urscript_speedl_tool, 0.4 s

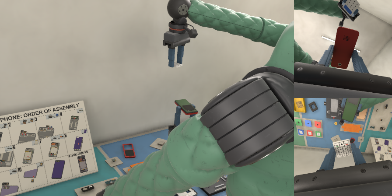R 127 475 1391, 0 100 0, -65 0 -76, 41. L 167 619 1281, 0 -100 0, -94 0 -33, 48. Base. Camera 942, 2 41 91, 100 -4 0

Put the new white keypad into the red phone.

speedl(in_tool([0.128, 0.070, 0.029, 0.00, 0.00, 0.73]), a=5) # right
rq_move(165) # right
speedl(in_tool([0.000, 0.000, 0.000, 0.00, 0.00, 0.00]), a=5) # left
rq_move(168) # left
set_base([0.000, 0.000, 0.000])
